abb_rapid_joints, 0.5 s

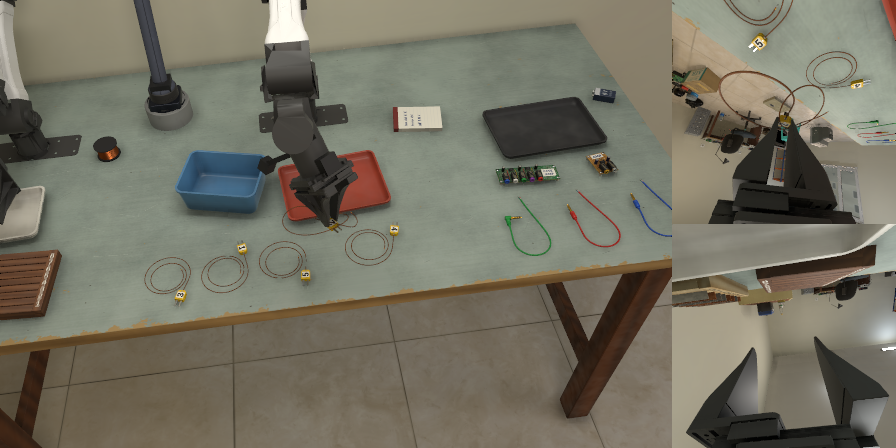R joints -1 -42 169 -23 87 -5, 362 -298 901, 97 4 -24, -6 100 -7, 75. L joints 3 12 94 43 111 33, 480 317 924, 49 33 -81, -58 82 -1, 15. Camera 1164 285 1692, -66 4 -75, 12 99 -5
T_ROB_R: MoveAbsJ [-0.8,-42.0,169.0,-23.3,86.7,-5.2], vmax, fine, tool0;
T_ROB_R: g_MoveTo 75.0;
T_ROB_L: MoveAbsJ [2.9,12.3,94.1,43.2,111.0,32.7], vmax, fine, tool0;
T_ROB_L: g_MoveTo 14.9;

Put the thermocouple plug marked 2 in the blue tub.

T_ROB_L: MoveAbsJ [9.6,5.1,102.5,46.0,113.8,37.7], vmax, fine, tool0;
T_ROB_L: g_MoveTo 10.2;
